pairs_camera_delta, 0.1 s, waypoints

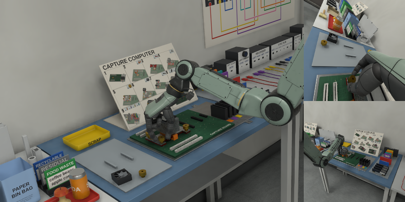R 32 128 1443, 12 92 37, -99 13 -1, 15, tips 20 31 149, 22 77 150, 8 54 84, -14 50 75. Base. Camera 1493, -11 -93 -36

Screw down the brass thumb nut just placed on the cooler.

position x=+0 y=+0 z=+1 grip=-12 thumb thumb_x=-18 thumb_y=+9 thumb_z=+0 index index_x=+17 index_y=-8 index_z=+0 middle middle_x=+0 middle_y=+0 middle_z=+0 ring ring_x=+0 ring_y=+0 ring_z=+0 | base forward=+0 left=+0 turn_left=+0.0
